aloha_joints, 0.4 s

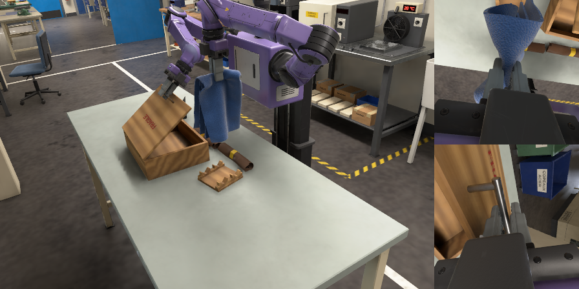R joints 128 42 64 137 -92 -89 36, 466 -104 1149, 73 -1 -68, 68 1 73, 15. L joints 148 57 69 115 -3 -130 107, 368 216 1288, 0 1 -100, 4 -100 -1, 13. Torso joints 837. Base. Camera 839 1217 1644, -36 -80 -48, -89 45 -8
[2.578, 0.987, 1.207, 2.006, -0.054, -2.276, 1.869, 0.14, 2.233, 0.736, 1.126, 2.393, -1.610, -1.554, 0.629, 0.16, 0.837, 0.000, 0.000, 0.000]

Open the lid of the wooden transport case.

[2.578, 0.987, 1.205, 2.004, -0.055, -2.275, 1.872, 0.08, 2.234, 0.749, 1.166, 2.269, -1.524, -1.484, 0.442, 0.15, 0.837, 0.000, 0.000, 0.000]
